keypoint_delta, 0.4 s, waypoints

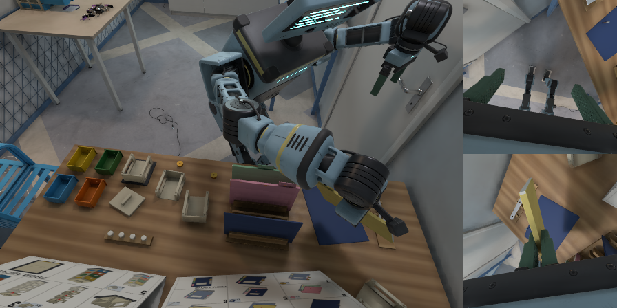R 326 546 270, 44 88 16, -64 43 -64, 7. L 511 469 678, 0 100 0, -79 0 -62, 110. Base. Camera 1583, 1 78 63, 100 -2 0

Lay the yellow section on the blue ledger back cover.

R501544553529480495532481520 L500500500 B500500500
